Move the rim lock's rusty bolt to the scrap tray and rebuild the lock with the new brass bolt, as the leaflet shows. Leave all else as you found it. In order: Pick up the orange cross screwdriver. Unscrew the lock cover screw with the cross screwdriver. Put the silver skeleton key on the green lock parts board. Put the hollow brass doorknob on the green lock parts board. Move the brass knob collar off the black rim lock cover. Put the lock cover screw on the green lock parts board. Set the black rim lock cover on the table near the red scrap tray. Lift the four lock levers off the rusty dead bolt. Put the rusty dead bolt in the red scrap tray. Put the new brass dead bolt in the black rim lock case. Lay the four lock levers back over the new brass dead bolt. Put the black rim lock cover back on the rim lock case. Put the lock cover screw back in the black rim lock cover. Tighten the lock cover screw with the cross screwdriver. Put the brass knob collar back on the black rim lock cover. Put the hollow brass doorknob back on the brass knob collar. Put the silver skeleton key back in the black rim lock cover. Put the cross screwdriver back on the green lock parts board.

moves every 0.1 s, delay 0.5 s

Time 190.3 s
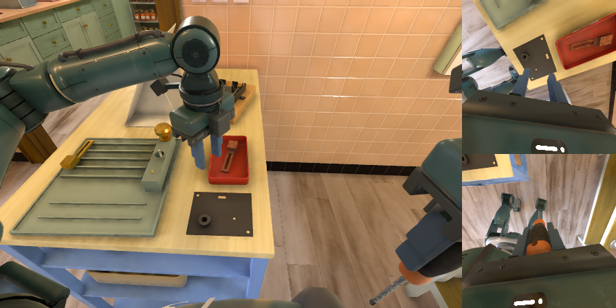C542 R550553273500600500600500509033e620507248 L491579332500600500563500578036e418541324 E519542

B499509496
B499505498
hold
hold
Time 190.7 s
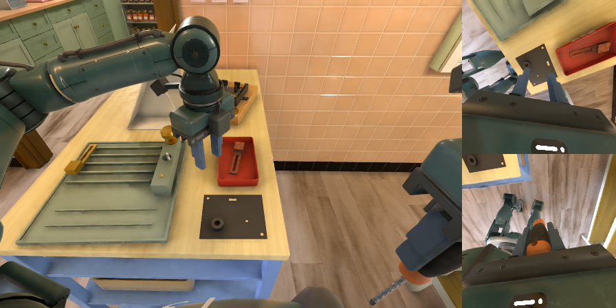C542 R550553273500600500600500509033e620507248 L491579332500600500563500578036e418541324 E519542

hold
hold
hold
L491501503499503500500
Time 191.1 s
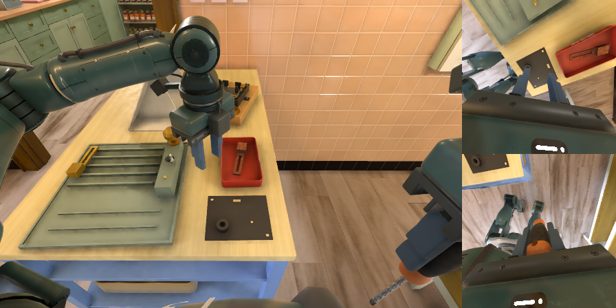C542 R550553273500600500600500509033e619507248 L491579332500600500563500578036e418541324 E519542

L480503506499506499500
L467504510498509499500
L457505513497511499500
L451506515496513499500
L448507516496515499500
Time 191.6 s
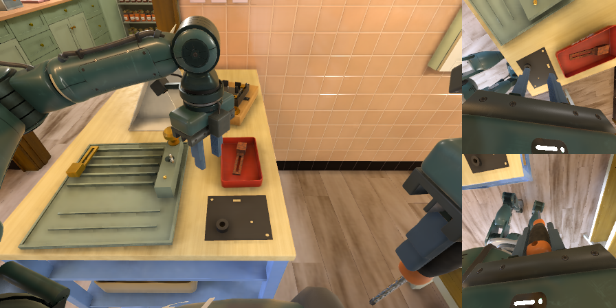C542 R550553273500600500600500510033e619507248 L490579332500600500563500577036e417541324 E519542

L448507516496515499500
L448507515496514499500
L448506515496515499500
L448506516496515499500
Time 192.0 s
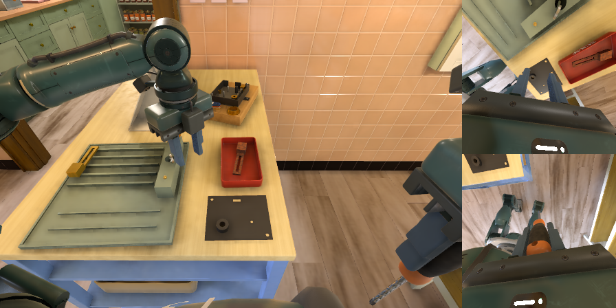C542 R550553273500600500600500509033e619507248 L475581337502600496574501568036e402543315 E519542

L448507516496515499500
L448507515497515499500
L449506515497515499500
L448506516496515499500
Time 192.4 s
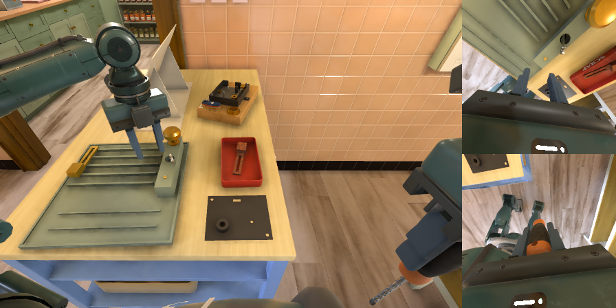C542 R550553273500600500600500509033e619507248 L452584344503599489587503550036e391543304 E519542

L447506516496515499500
L449507515496514498500e500497502
L451511515496515499500
L455515514497515499500
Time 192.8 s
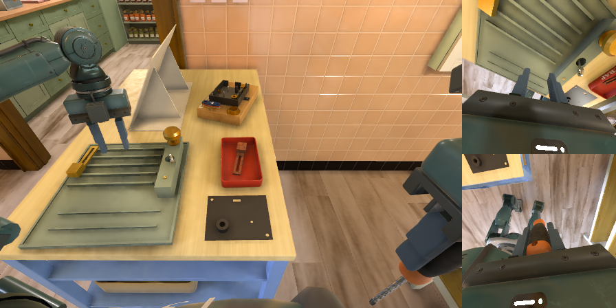C542 R550553273500600500600500509033e619507248 L429587350502599483596503529036e386542298 E519542

L469525510498510500500
L485531506
L496527503
L500518501
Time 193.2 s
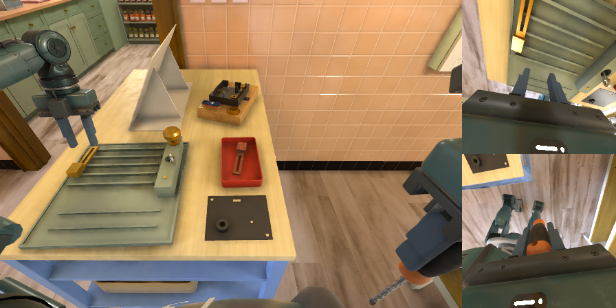C542 R550553273500600500600500509033e619507248 L406590357501597476600500508036e387542299 E519542

L501509500
hold
hold
hold
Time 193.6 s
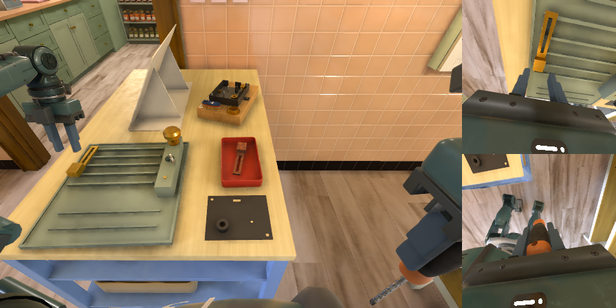C542 R550553273500600500600500510033e619507248 L394600361499596474600500496036e388545301 E519542

hold
hold
hold
L501504499500499500500
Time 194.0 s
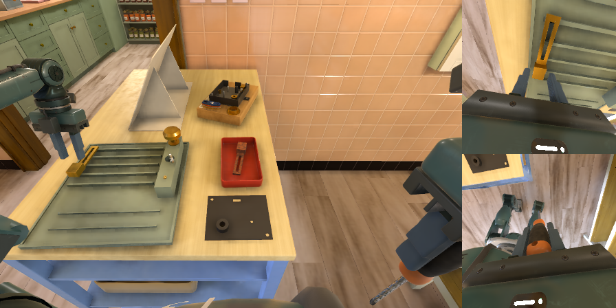C542 R550553273500600500600500510033e619507248 L394604361499597474600500496036e388545301 E519542

L502509498500498499500
L501513498
L500514499
L501513500
L501510500
L500506500
hold
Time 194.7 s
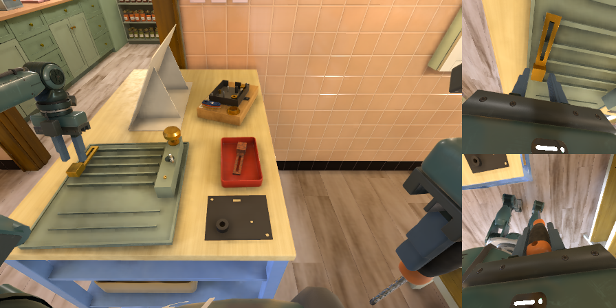C542 R550553273500600500600500510033e619507248 L395607360500597474600500498036e388546300 E519542

hold
L500499500500500500463
hold
hold
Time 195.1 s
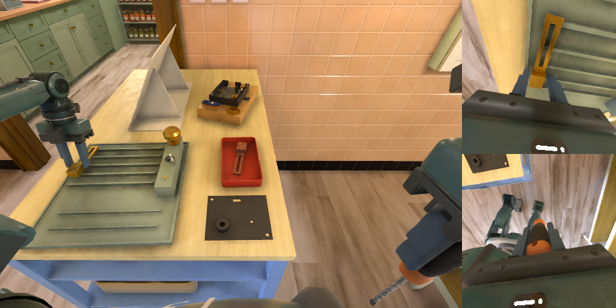C542 R550553273500600500600500510033e619507248 L395612360500597474600500498036e388547301 E519542

hold
hold
hold
L500491500
L500479500
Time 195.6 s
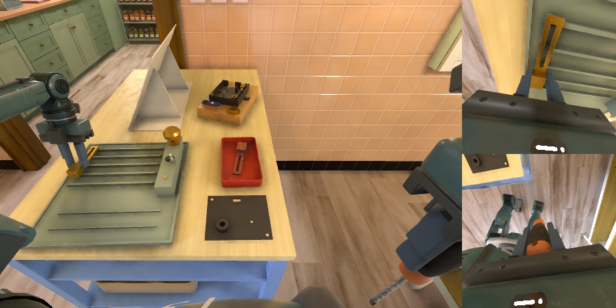C542 R550553273500600500600500509033e619507248 L395612360500597474600500498028e388547301 E519542

L500464500
L502453499
L510453497500501500500
L520460493500503500500
L531474490502512499500
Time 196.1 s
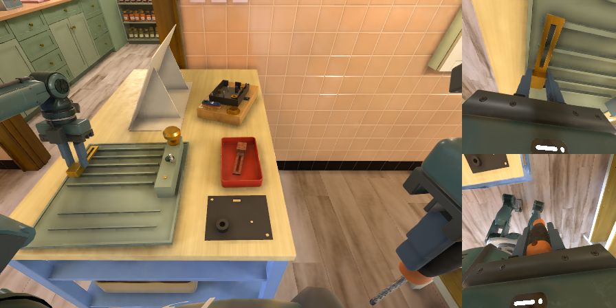C542 R550553273500600500600500509033e619507248 L395609360500597474600500498027e388546300 E519542

L540486488503521497500
L547493486503524497500
L552495485503524497500e500498501
L554495485503523496500e504497506
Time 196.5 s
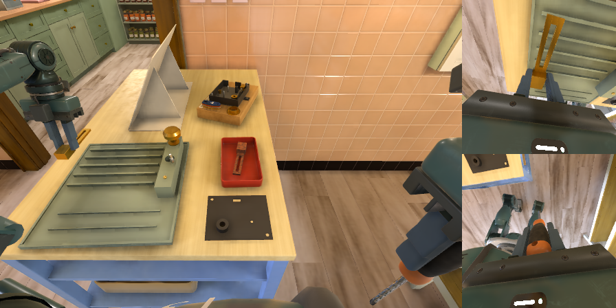C542 R550553273500600500600500509033e619507248 L398590359500597475600499496027e387542299 E519542

L554495485504522496500
L553496485503522497500
L553496485503522497500
L553495485503522497500
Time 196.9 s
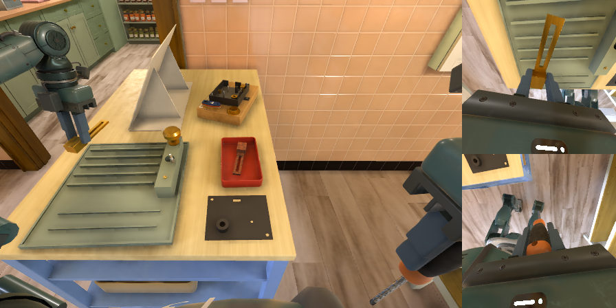C542 R550553273500600500600500510033e619507248 L416585354496598480594497467027e386542298 E519542

L553495484503522497500
L553495485503522496500e522499522
L553495485503521496500
L553495485504522497500
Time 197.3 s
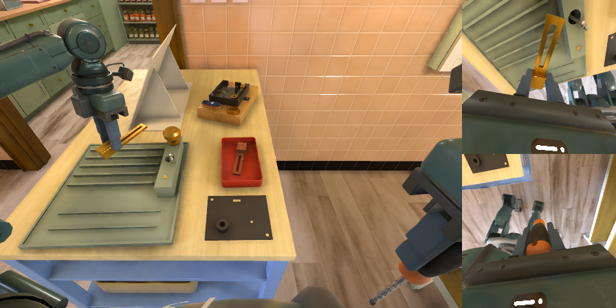C542 R550553273500600500600500509033e619507248 L440583347494599486578496437027e391542304 E519542

L552495485504521497500
L545495487503518497500e529496519
L537496489502515498500e525490515
L527497492501511498500e517491510
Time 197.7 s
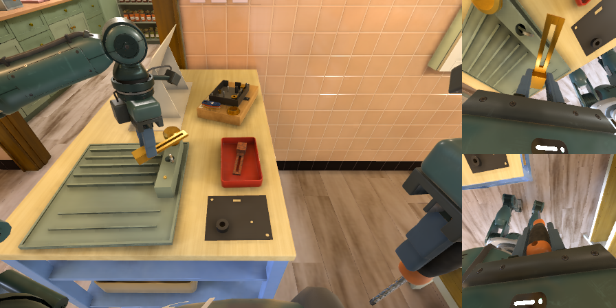C542 R550553273500600500600500509033e619507248 L463581340496600493552496415027e401542314 E519542

L518498495501508498500
L509498498
hold
L500499500500500500500
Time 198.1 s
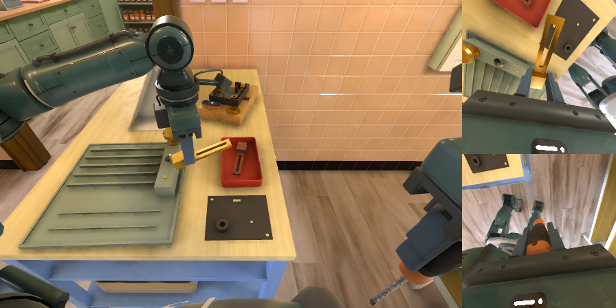C542 R549554273500600500600500510033e619507248 L484579334499600499525499403027e414541322 E519542

hold
hold
B500498501
B501495503
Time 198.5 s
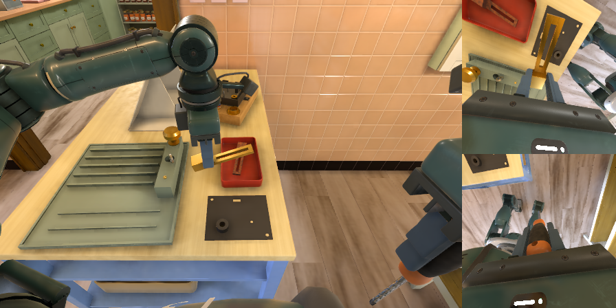C542 R550553273500600500600500510033e619507248 L491578332500600500515500401027e418540324 E519542

B502491505
B502487507
B503483510
B503480512
B504477513
B504475515
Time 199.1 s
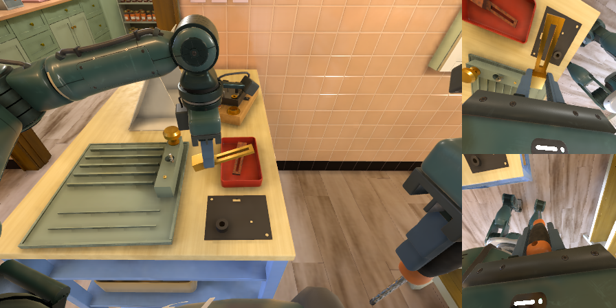C542 R550553273500600500600500509033e620507249 L491578332500600500515500401027e418540324 E519542

B505472517
B506469518
B506467519
B506465520
